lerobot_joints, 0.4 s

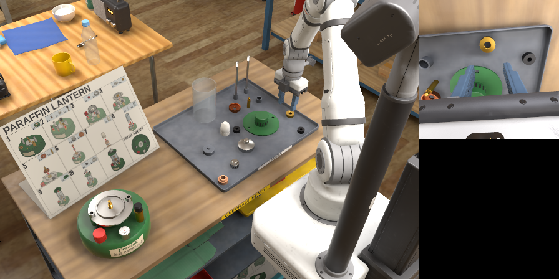R joints 33 35 114 1 32 -126, 462 -258 74, -1 1 -100, -100 -4 1, 46. Torso joints 559. Base. Camera -321 721 1074, 56 -45 -69, -63 -78 0
{"j1.pos": 32.8, "j2.pos": 34.8, "j3.pos": 114.4, "j4.pos": 0.7, "j5.pos": 31.6, "j6.pos": -125.8, "grip.pos": 42, "t1.pos": 558.6, "forward.pos": 0.0, "left.pos": 0.0, "turn_left.pos": 0.0}

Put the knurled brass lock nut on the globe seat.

{"j1.pos": 34.8, "j2.pos": 39.5, "j3.pos": 111.7, "j4.pos": -0.4, "j5.pos": 29.1, "j6.pos": -127.2, "grip.pos": 42, "t1.pos": 558.7, "forward.pos": 0.1, "left.pos": 0.0, "turn_left.pos": 0.0}
